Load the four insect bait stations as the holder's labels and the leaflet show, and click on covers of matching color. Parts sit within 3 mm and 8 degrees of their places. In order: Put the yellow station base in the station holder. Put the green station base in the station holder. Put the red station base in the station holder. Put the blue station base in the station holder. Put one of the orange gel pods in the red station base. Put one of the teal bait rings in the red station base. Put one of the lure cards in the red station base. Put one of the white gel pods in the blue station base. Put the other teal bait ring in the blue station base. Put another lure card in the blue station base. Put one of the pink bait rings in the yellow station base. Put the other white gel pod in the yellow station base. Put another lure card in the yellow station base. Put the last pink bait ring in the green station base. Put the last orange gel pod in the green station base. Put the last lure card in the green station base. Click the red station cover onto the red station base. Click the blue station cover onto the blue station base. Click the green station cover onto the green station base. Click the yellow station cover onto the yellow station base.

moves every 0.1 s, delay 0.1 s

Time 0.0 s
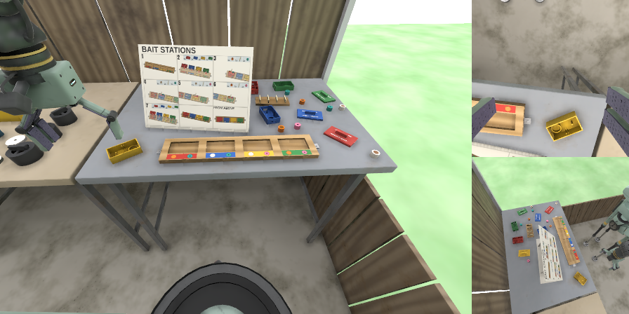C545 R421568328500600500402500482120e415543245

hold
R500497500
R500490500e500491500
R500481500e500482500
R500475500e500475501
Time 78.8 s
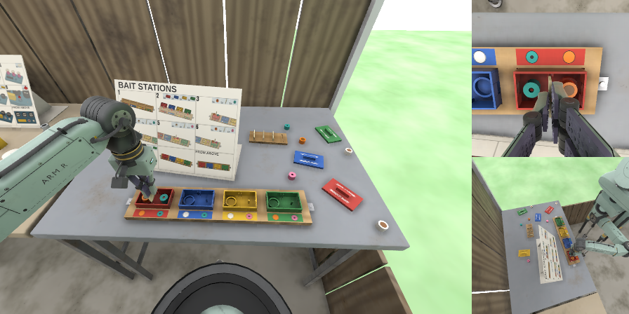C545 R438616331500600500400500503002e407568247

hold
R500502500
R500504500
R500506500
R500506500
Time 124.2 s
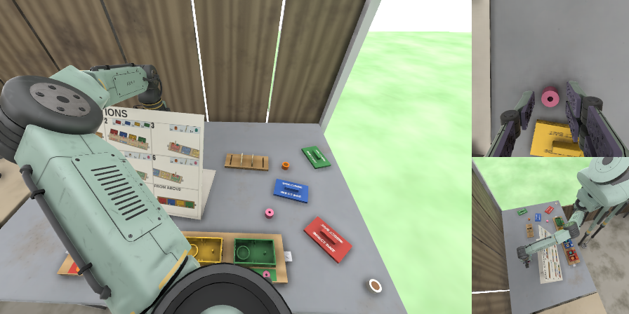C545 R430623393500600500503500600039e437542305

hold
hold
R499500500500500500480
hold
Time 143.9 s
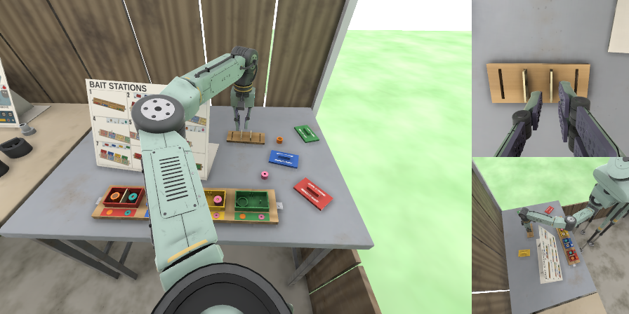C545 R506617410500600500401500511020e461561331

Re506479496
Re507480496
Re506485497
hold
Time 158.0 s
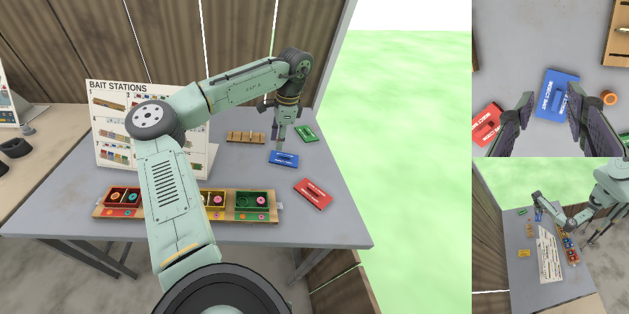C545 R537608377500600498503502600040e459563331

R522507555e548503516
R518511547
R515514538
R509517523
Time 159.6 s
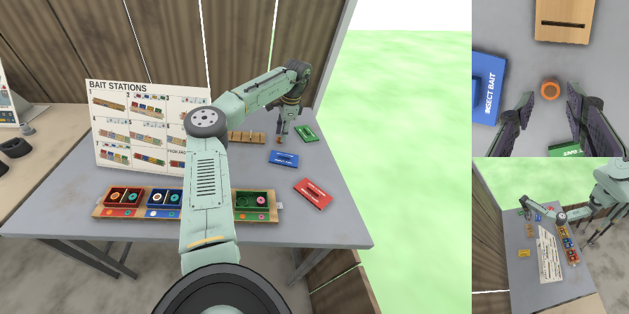C545 R547624403500600500503500600040e483572339

hold
hold
hold
R500500500500500500480
hold
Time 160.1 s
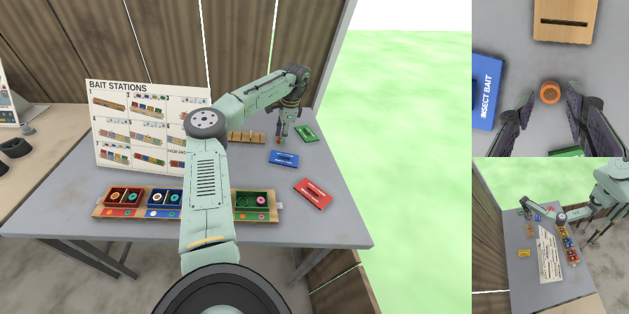C545 R547626403500600500503500600040e483572339

hold
hold
hold
hold
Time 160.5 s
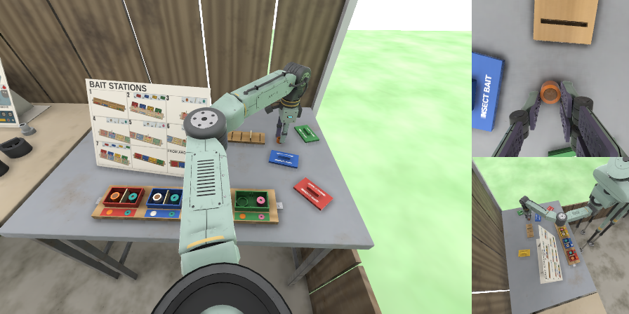C545 R547626403500600500503500600024e483572339

hold
R500500500500500500495
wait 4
R500487500
R499473497
R493461485
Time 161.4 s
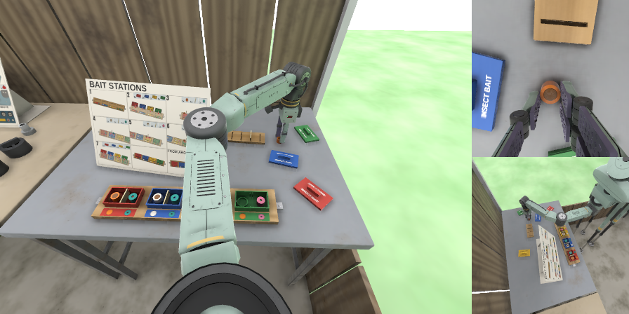C545 R547625403500600500503500600024e483572339

R484460471e471478491
R475470458e454481485
R470482447e446489481
R468494442e444497478
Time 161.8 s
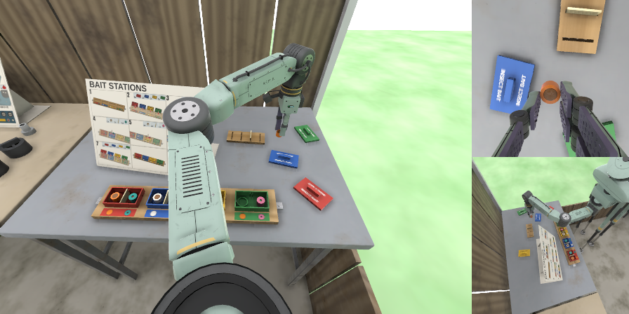C545 R541610392500600501503499600024e472564336

R467499441e448500476
R467500440e450501473
R467501441e452502470
R467501441e455503468
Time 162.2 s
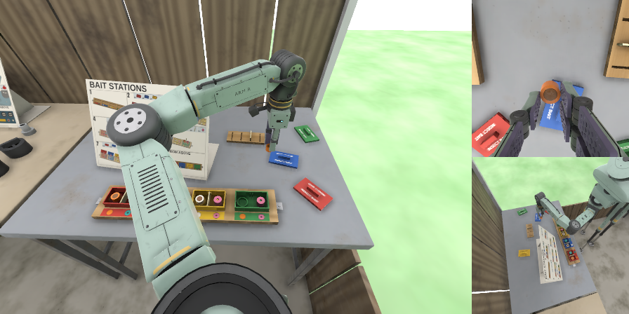C545 R528608369500600502503498600024e450563326

R467502440e458504466
R468502442e461506465
R469504445e465506464
R473508451e469509466
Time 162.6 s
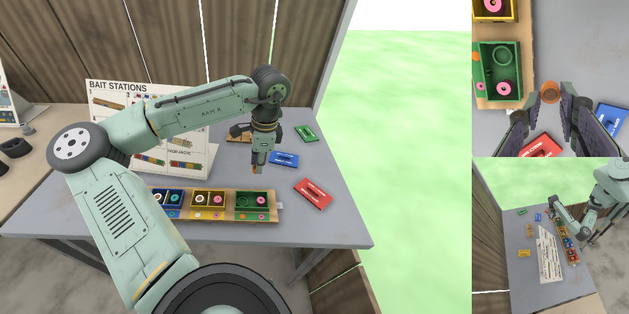C545 R515609345500600501503499600024e432564312

R478512460e475510470
R487516476
R494517489
R499512498
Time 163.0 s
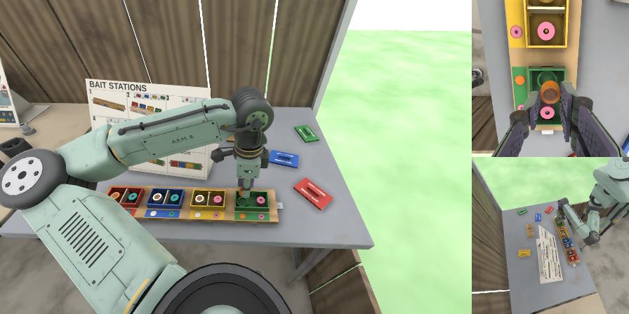C545 R506613329500600501503499600024e422568300

R500505500
hold
hold
R501501500
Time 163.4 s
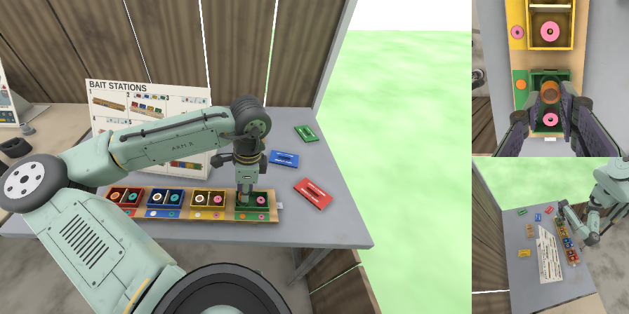C545 R506616328500600500503500600024e421570300

R501503500
R501505500
R500505500
R500506499
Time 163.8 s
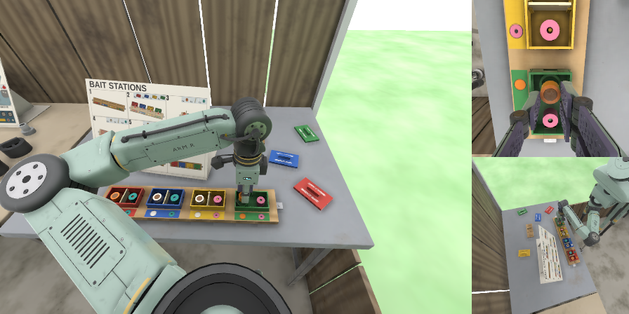C545 R506617328500600500503500600024e421570300

R500506499
R500506500
R500506501
R500506500
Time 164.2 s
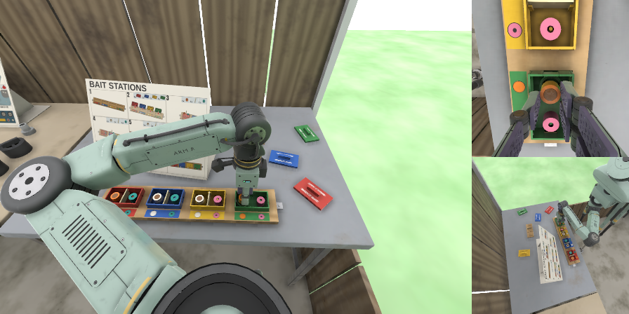C545 R506620328500600500503500600024e421572300

R500505500
R500503500
R500502500
hold
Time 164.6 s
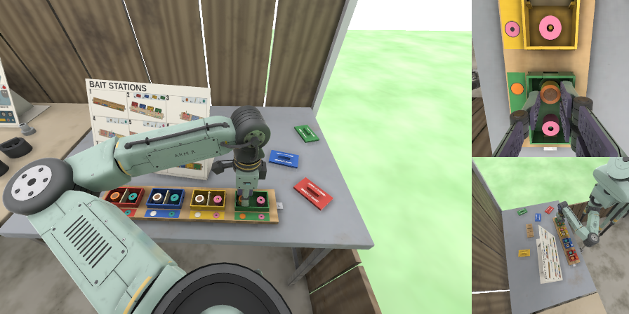C545 R506621328500600500503500600024e421573300

R500501500500500500510
R500501500500500500503
hold
hold
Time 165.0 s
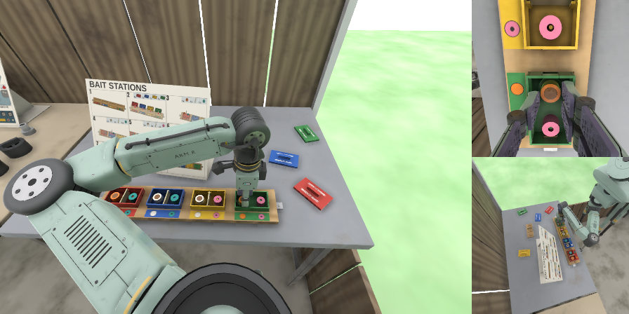C545 R506622328500600500503500600027e421573300

R500500500
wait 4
R500488500
R500476503500502500492e502487501
R502470518500512500493e507475505
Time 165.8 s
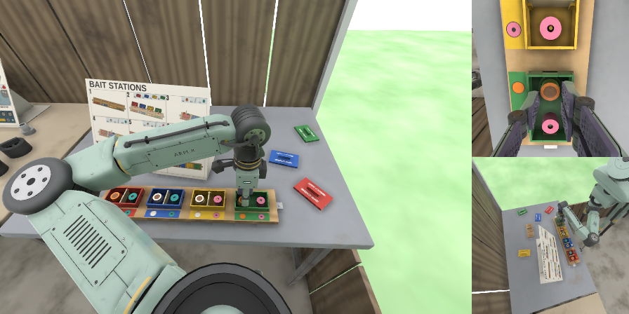C545 R506619328500600500503500600027e421573300

R504472536500522500500e514473512
R506479552500530500500e520484522
R507489559500534500500e522485523
R507496563500536500500e524492526
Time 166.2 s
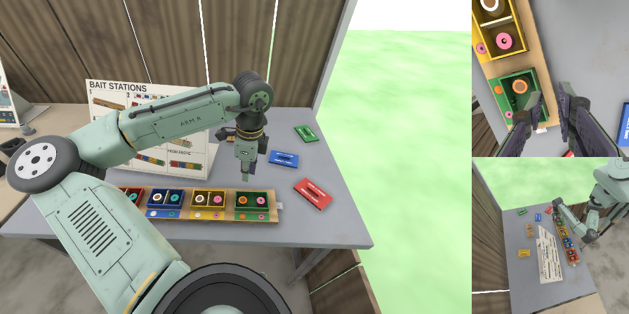C545 R507609340500600500529500596020e426564305

R507499563501537500500e526501528
R507501562501538500500e528509530
R507501563502539500500e531509530
R507501562502538500500e532509528
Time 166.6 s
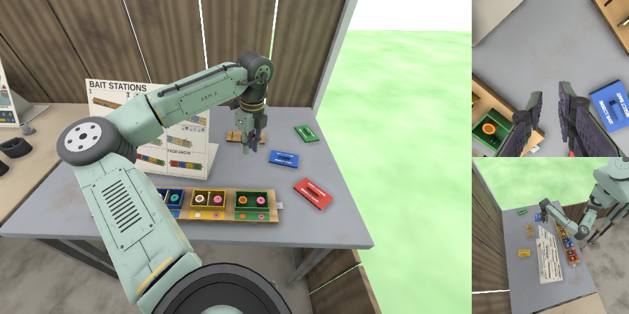C545 R511608369500600498577501564020e437563316

R507502563502538500500e536505527
R507505562501536500500e539505526
R507507559502533500500e540505524
R506511550502528500500e537505520
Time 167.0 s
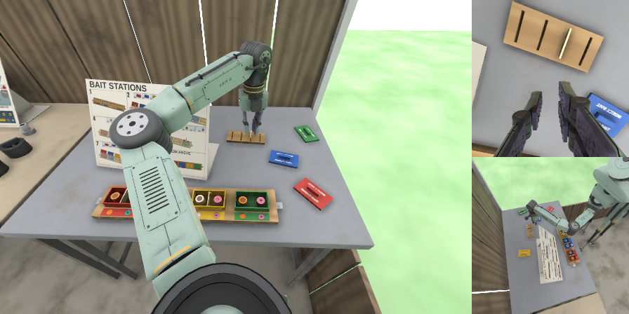C545 R513609394501600498598500517020e452566328

R504515540502522501500
R503517525502514500500
R501517511502507500500
R500512503
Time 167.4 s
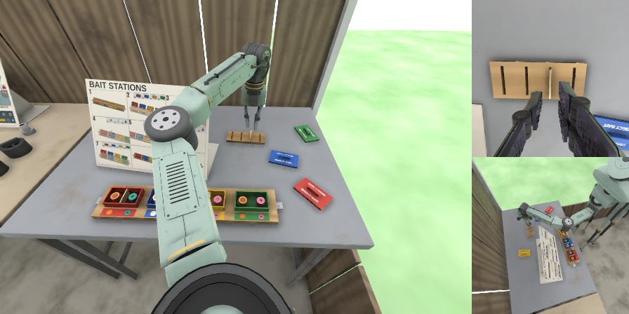C545 R515614408501600499600499490020e465568334

hold
hold
hold
R500511500
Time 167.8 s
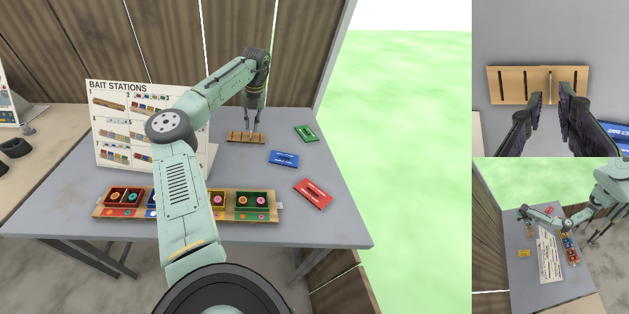C545 R515616408500600500599500489020e464570334

R501521500
R501523500
R500517500
R500509499
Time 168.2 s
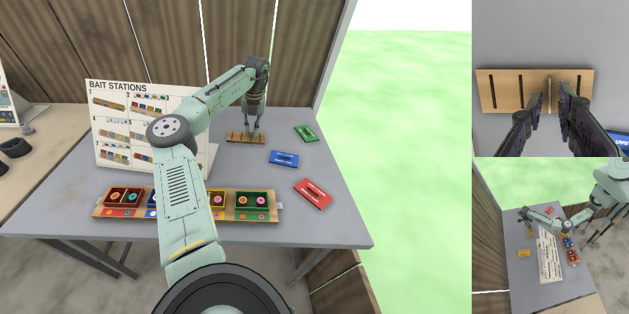C545 R515623408500600500599500489020e464574334

hold
R500500500
R500500500499500500480
hold
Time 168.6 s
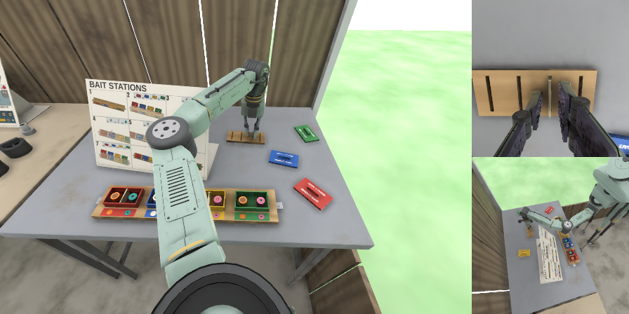C545 R515625408500600500599500489020e463575334

R500500500500500500500
R500500500
hold
hold
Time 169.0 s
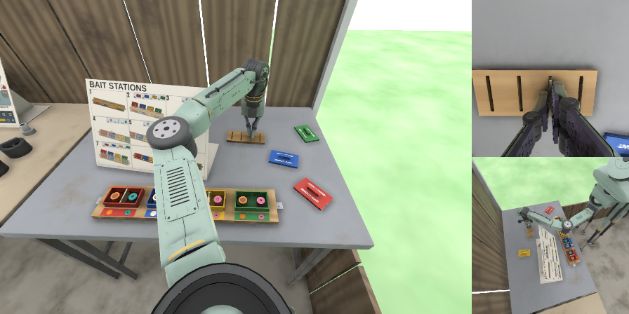C545 R515625408500600500599500489003e463575334

hold
hold
hold
hold
R500488500e502489500
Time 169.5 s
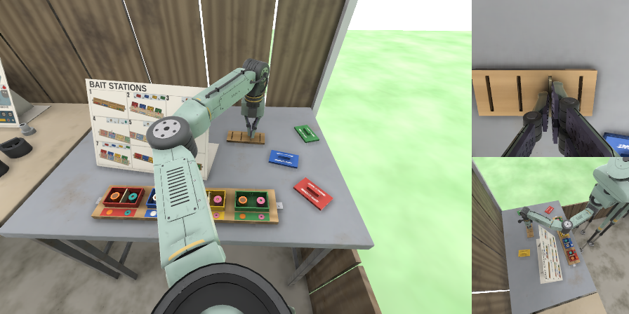C545 R515625408500600500599500489002e463575334

R499475498
R495463485500499500500
R490462469
R485472454500498500500
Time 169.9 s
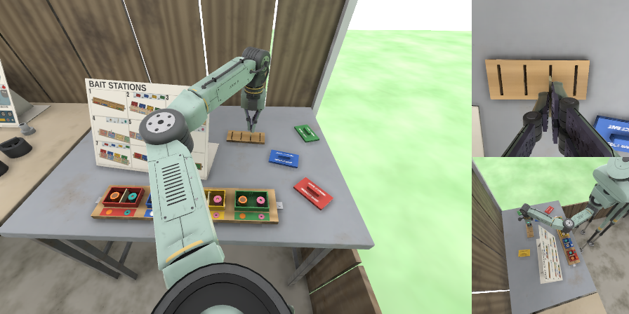C545 R514614404500600500600500490002e462570333

R484483443e454489473
R485493439499498500500e455483468
R487498436e459483466
R491501435498498500500e464493468
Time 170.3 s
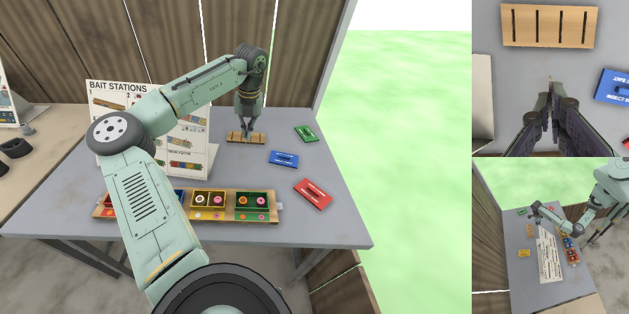C545 R508608382500600502600500492002e444565323

R495501434498498500500e470496471
R499500434498498500500e475497474
R503501435498498500500e479497476
R507503436e484498480
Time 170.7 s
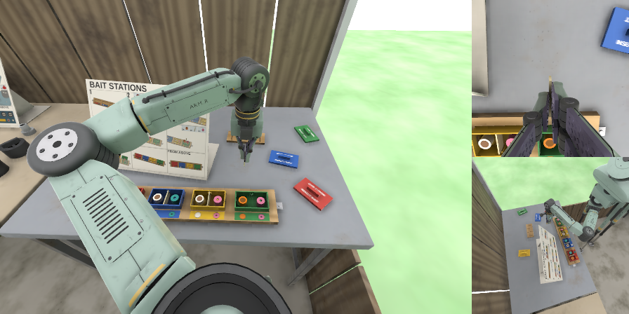C545 R507608355500600501600500495002e431562310

R509505440498498500500e489498485
R509508448e491500489
R508512457e494502493
R505515475e496505497
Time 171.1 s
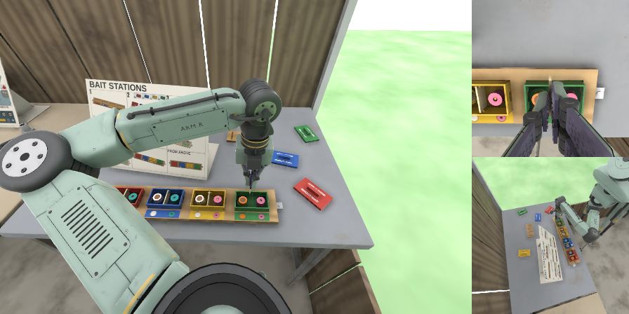C545 R510611332499600501600501497002e426561303

R503516490
R501511498
hold
hold
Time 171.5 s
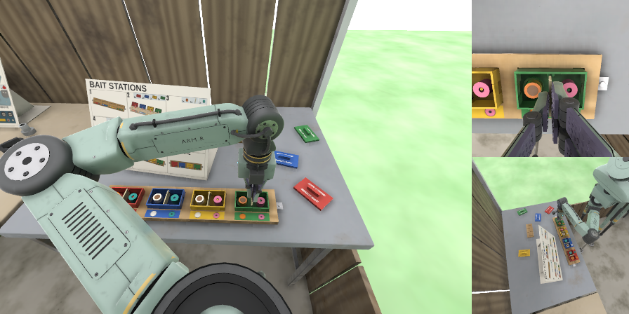C545 R511616328500600500600500497002e425563302

R500500500
hold
R500502500
R501504499
R501506499
R500506499
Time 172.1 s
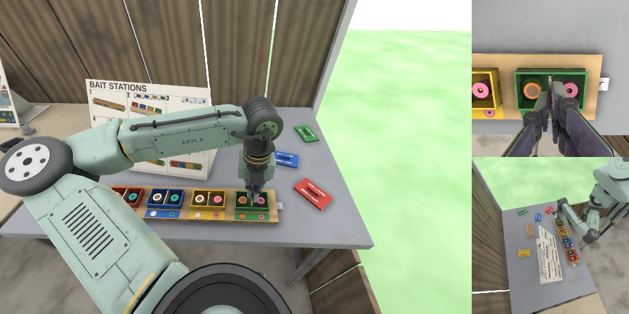C545 R511616328500600500600500497002e425563303

R499506500
R500506500
R500506500
R500506500
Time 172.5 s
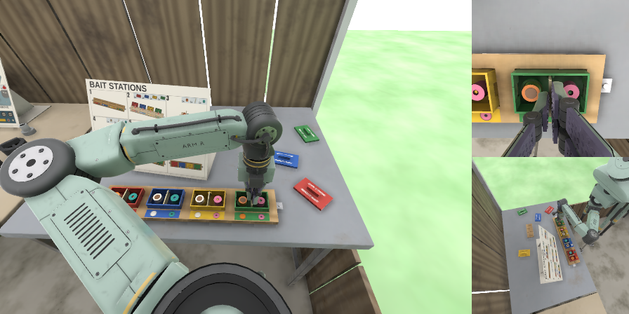C545 R511619327500600500600500497002e425565303

R500506500
R500505500
R500504500
R500502500501500500510
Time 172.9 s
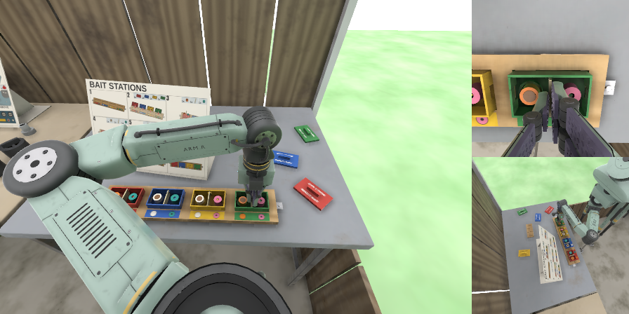C545 R511621327500600500600500497002e425566303

R500501500500500500503
hold
hold
hold
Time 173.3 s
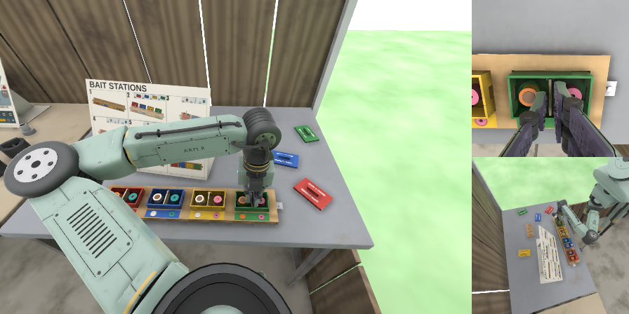C545 R511622327500600500600500497008e424566303

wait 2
R500488500e500492498
R503477501500499500520e503486500
R516470504501493500500e514479511
R532471507500486500500e527472523
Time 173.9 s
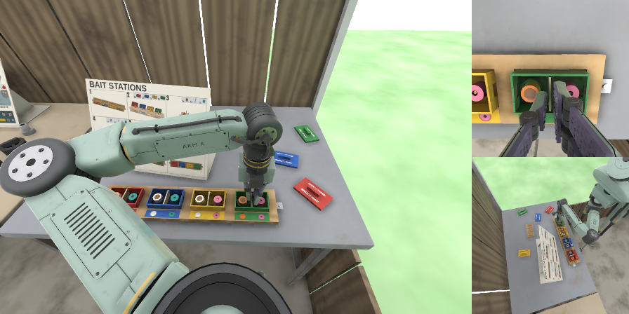C545 R512617327500600500600500497008e425564303

R546479511500481500500e540470532
R554488513500479500500e548473535
R558496514500477499500e552488538
R559499515500476499500e553499538
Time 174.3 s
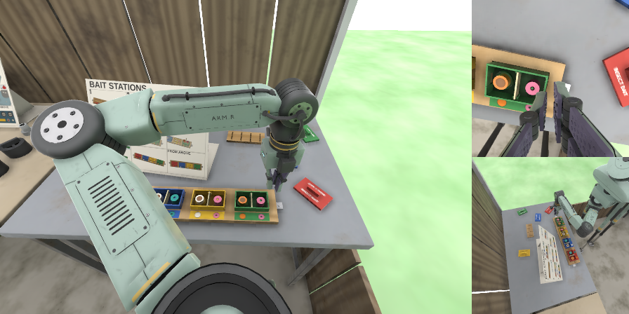C545 R528608331500600500598500521009e440552315

R558503514500477499500e554500533
R554506513501479500500e551495525
R545511511501482500500e543502520
R536515509501486499500e533517519
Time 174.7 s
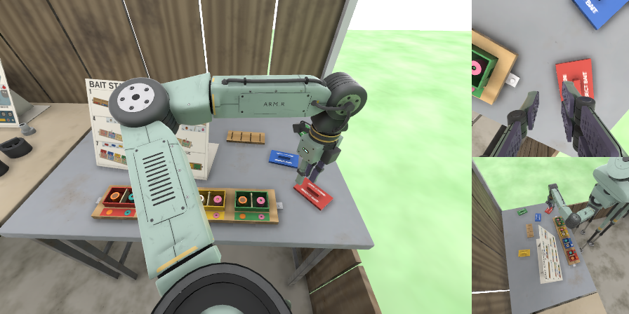C545 R551609337499600500586501551028e462551328

R520518506500492499500e517520513
R508517503500496499500e506515507
R501510501
hold
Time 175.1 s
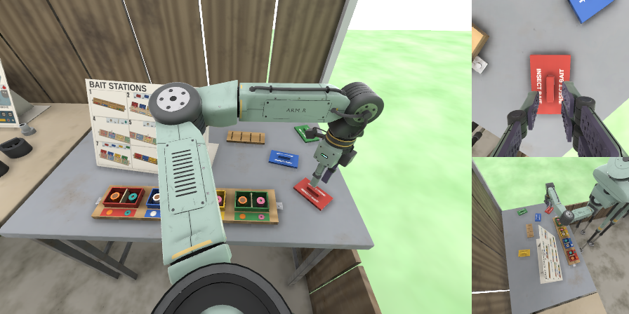C545 R561615339499600499579501562028e471556333

hold
hold
R499508500501501500500
R499517499
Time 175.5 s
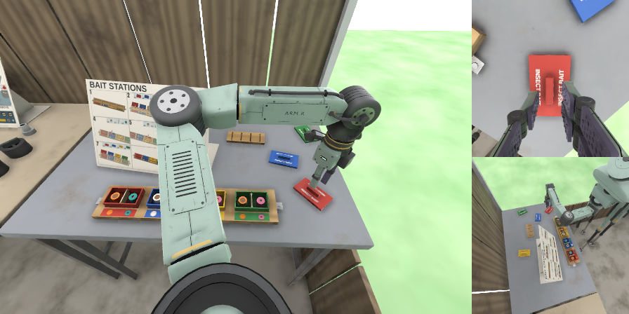C545 R561617340500600500578500562028e471557334

R499522499500501500500
R500520500
R500516500
R500512500
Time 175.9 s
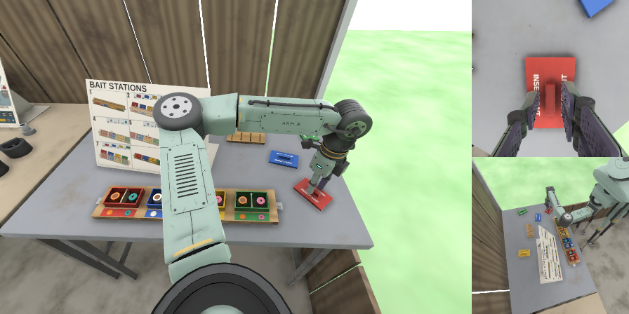C545 R561625339500600500579500562028e471561335

hold
hold
hold
R500500500500500500472
hold
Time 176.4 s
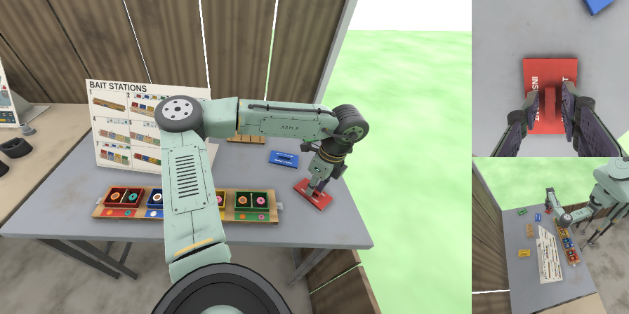C545 R561627339500600500579500561028e471563335

hold
hold
hold
hold
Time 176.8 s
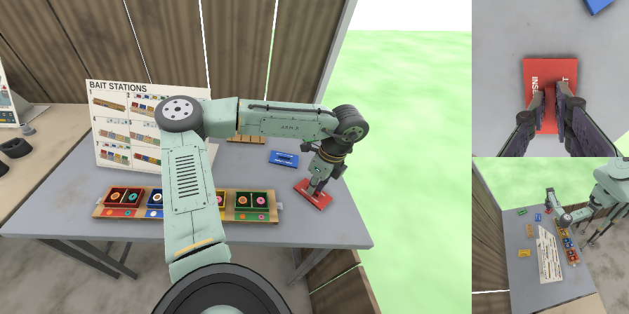C545 R561627339500600500579500561012e471563335

hold
hold
hold
hold
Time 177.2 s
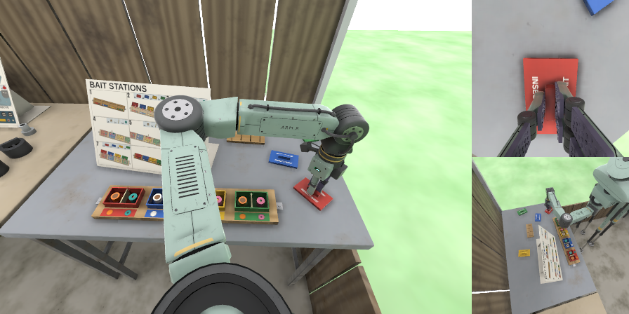C545 R561627339500600500579500561011e471563335

R500487500e501491498
R498474500500499500500e498483495
R486462499500497500500
R471459498500494500500
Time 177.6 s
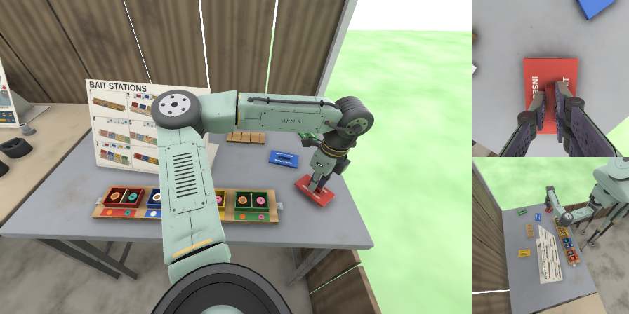C545 R561622339500600500579500562011e471560334

R455467497500491500500e458486478
R444481497499490501500e449492473
R436492497499490501500e443499467
R436497497499490500500e444504463
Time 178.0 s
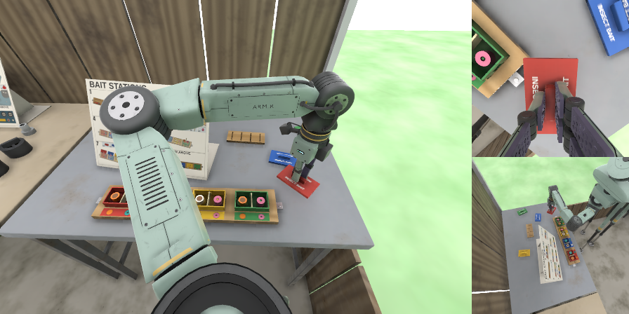C545 R541609338500600501570499571011e455554326

R435500496499489500500e447507459
R437500496500489501500e450508456
R434501496500488501500e453510451
R436501496499488501500e459510450
